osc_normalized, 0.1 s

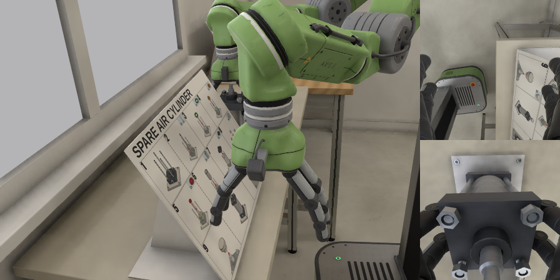R 484 43 917, -2 -1 -100, -99 12 2, 53, tips 19 -34 140, 18 35 139, -18 35 139, -18 -35 139. L 371 610 983, 0 0 -100, 98 -18 0, 126, tips 18 74 147, 18 -74 147, -18 -74 147, -18 74 147. Base. Camera 357 1086 1339, 17 -88 -44, -99 -15 -8

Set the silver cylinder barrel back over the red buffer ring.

[0.000, 0.000, 0.000, 0.000, 0.000, 0.000, 0.37, 0.006, -0.075, 0.031, -0.006, 0.100, 0.037, -0.006, 0.100, 0.037, -0.006, -0.100, 0.037, 0.000, 0.000, 0.000, 0.000, 0.000, 0.000, -1.00, 0.000, 0.000, 0.000, 0.000, 0.000, 0.000, 0.000, 0.000, 0.000, 0.000, 0.000, 0.000, 0.000, 0.000, 0.000]
